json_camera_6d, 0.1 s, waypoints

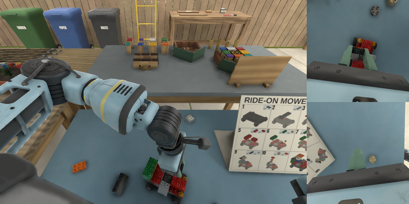R 345 287 331, 1 73 68, -14 67 -72, 0. L 86 215 437, 28 77 57, -40 63 -67, 31. Base. Head 20 43. Camera 1297, 0 -73 -68
{"right": {"position": [0.345, 0.287, 0.331], "rotation": [0.990, 0.091, -0.112, -0.144, 0.674, -0.724], "gripper": 0.000}, "left": {"position": [0.086, 0.215, 0.437], "rotation": [0.875, 0.039, -0.483, -0.396, 0.631, -0.667], "gripper": 0.031}, "base": [0.000, 0.000, 0.000], "head": [0.346, 0.751]}

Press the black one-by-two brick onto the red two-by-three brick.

{"right": {"position": [0.345, 0.287, 0.331], "rotation": [0.990, 0.091, -0.112, -0.144, 0.674, -0.724], "gripper": 0.000}, "left": {"position": [0.066, 0.238, 0.430], "rotation": [0.871, 0.042, -0.490, -0.406, 0.623, -0.668], "gripper": 0.000}, "base": [0.001, 0.000, 0.000], "head": [0.346, 0.751]}
